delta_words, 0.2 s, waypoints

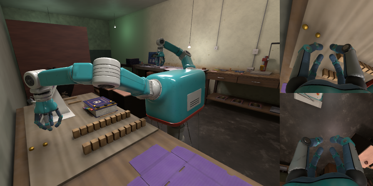R 197 136 1354, 1 100 0, -29 0 96, 28, tips 0 -21 123, 21 0 123, 0 21 124, -21 0 123. L -400 313 523, 0 100 1, -43 -1 90, 27, tips 0 21 123, 20 0 123, 0 -20 123, -20 0 123. Base. Camera 410, 0 30 95, 100 1 0

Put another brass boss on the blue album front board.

R right 0 tipaway 0 open 1t500500500i500500500m500499500r500500500 L left 24 down 13 near 15 cw 15 close 1t500499500i500500500m500500500r500500500 B500500500
